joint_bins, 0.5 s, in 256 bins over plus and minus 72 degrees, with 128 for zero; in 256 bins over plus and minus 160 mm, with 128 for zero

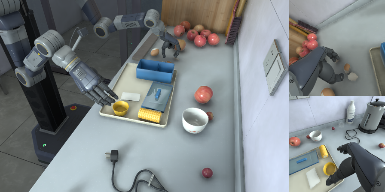R joints 10 6 7 124 10 -83 44, 469 -249 149, 39 48 -79, 72 -70 -7, 96, tips 15 -12 123, 21 106 124, 4 106 125, -13 107 122, -28 104 102. L joints 10 34 -17 73 -11 -75 35, 620 248 39, 0 0 -100, -88 -48 0, 49, tips 15 -15 124, 23 -78 125, 6 -79 125, -10 -40 66, -21 -39 60. Torso joints 563. Base. Camera 743 -773 624, -19 73 -66, 96 27 3

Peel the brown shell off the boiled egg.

128 128 128 128 128 128 128 255 128 128 128 128 128 128 128 128 128 128 128 128 128 128 128 128 131 129 132 129 121 126 129 128 128 128 128 128 128 128 128 128 128 128 128 128 128 128 128 128 128 128
